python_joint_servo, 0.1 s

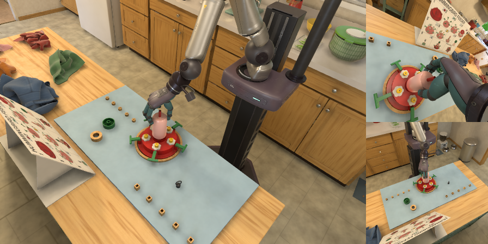R joints 51 34 39 122 -106 28 108, 482 -151 161, -2 0 -100, 83 -55 -2, 51, tips 16 10 125, 24 76 125, 6 76 125, -10 43 56, -22 42 51. Torso joints 797. Base. Camera 987 322 843, -58 -41 -71, -64 76 9
arm.servo_j([0.889, 0.585, 0.680, 2.133, -1.852, 0.481, 1.892])
arm.gripper.move(0.051)
arm.move_thumb(0.016, 0.010, 0.125)
arm.move_index(0.024, 0.076, 0.125)
arm.move_middle(0.006, 0.076, 0.125)
arm.move_ring(-0.010, 0.043, 0.056)
arm.move_little(-0.022, 0.042, 0.051)
torso.move(0.797)
base.move(0.000, 0.000, 0.000)

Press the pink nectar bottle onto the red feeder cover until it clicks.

arm.servo_j([0.891, 0.584, 0.680, 2.137, -1.853, 0.479, 1.891])
arm.gripper.move(0.056)
arm.move_thumb(0.016, 0.007, 0.125)
arm.move_index(0.025, 0.080, 0.125)
arm.move_middle(0.006, 0.080, 0.125)
arm.move_little(-0.021, 0.041, 0.051)
